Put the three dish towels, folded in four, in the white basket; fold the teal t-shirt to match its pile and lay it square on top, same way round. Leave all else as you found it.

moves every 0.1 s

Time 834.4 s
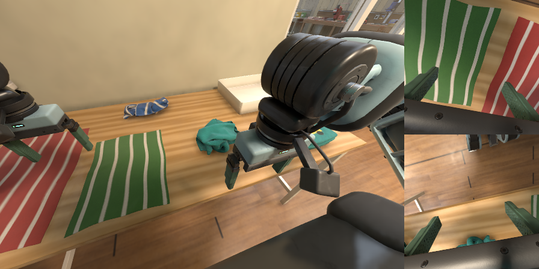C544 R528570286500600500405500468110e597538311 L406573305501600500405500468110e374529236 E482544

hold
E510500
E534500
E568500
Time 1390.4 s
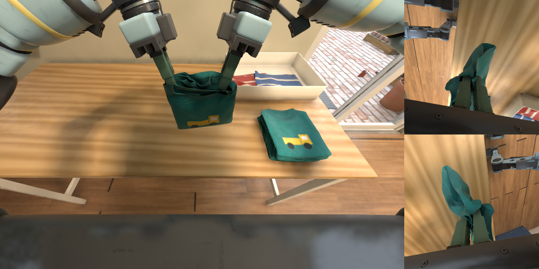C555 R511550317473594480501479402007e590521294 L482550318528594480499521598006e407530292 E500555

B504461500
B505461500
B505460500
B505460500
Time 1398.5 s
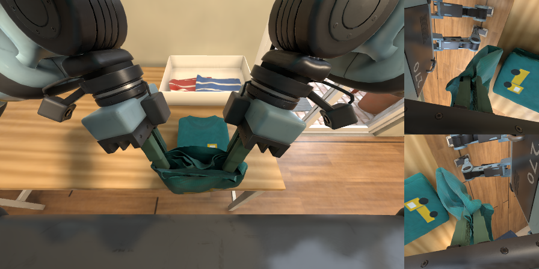C555 R512560272471590466497464407007e603526289 L483559274527590465502536593006e396538288 E500555

hold
hold
hold
hold
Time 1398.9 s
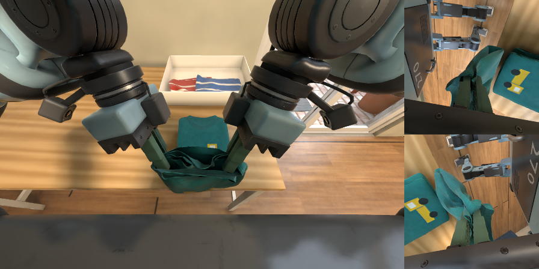C555 R512560272471590466497464407007e603526289 L483560274527590465502536593006e396538288 E500555

R500500500
hold
hold
hold
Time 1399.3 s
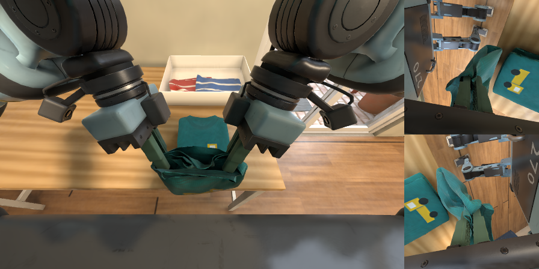C555 R512560272471590466497464407007e603526289 L483560274527590465502536593006e396538288 E500555

hold
hold
hold
hold
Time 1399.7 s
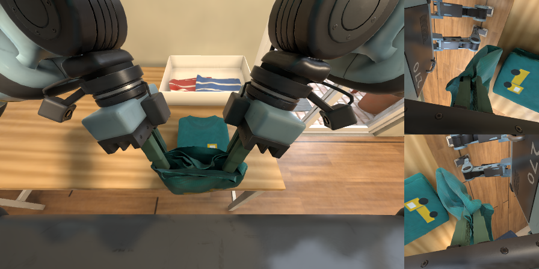C555 R512560272471590466497464407007e603526289 L483560274527590465502536593006e396538288 E500555

hold
hold
hold
hold
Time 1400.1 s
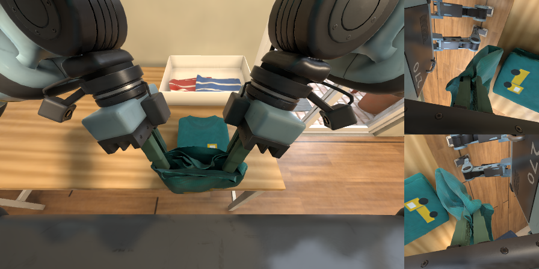C555 R512560272471590466497464407007e603526289 L483560274527590465502536593006e396538288 E500555

R500501504500499500500 L500501503499499500500e498498499
R500503508499498500500 L500503507499498500500
R500504511499497500500 L500504510499497500500
R501504513499497500500 L500504511499497500500
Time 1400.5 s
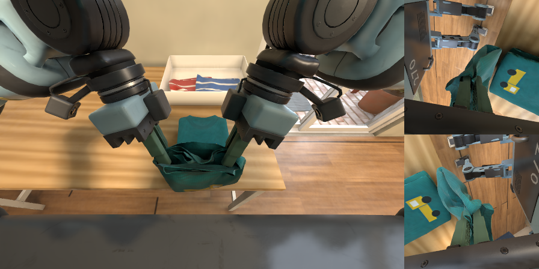C555 R512561276472589465501463407007e602528290 L482561277528589465499537593006e395538288 E500555

R501505514499497499500e497503503 L500505511498498500500
R501506515498498499500e497502502 L501505512498498500500
R501506515498499500500 L501505514498499500500
R501506514498500500500 L501506514498500500500
